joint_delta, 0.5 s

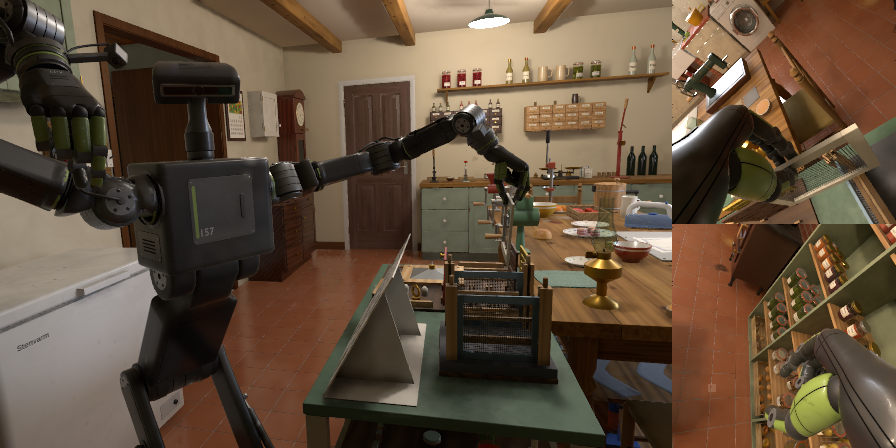R joints 10 116 25 110 111 -79 30, 376 -357 487, 0 0 -100, 100 0 0, 22, tips 15 21 124, 15 72 125, 6 43 74, -10 40 66, -21 39 60. L joints 117 71 -99 76 72 -79 34, 523 551 365, -4 2 -100, -86 -51 2, 2, tips 15 -38 124, 24 -53 126, 6 -55 125, -10 -43 56, -22 -42 51. Torso joints 442. Base. Camera 990 -547 514, -69 70 -17, 72 69 -4

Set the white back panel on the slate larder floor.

R503499500501501498501500t500500500i500500500m500500500l500500500 L463303505332504511536498t501489497i498507498m500504498r500500500l501500500 B500500500
